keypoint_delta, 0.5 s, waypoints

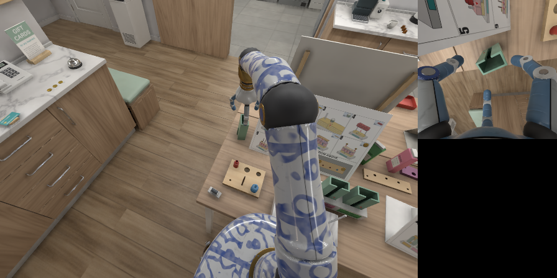R 157 582 556, 10 99 4, -90 11 -42, 94, tips 0 -55 146, 48 28 146, -47 27 147. Base. Camera 732, 0 81 58, 100 0 0

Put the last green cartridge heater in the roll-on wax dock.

R500537497484502492515498507t500509500i492494500m507497500
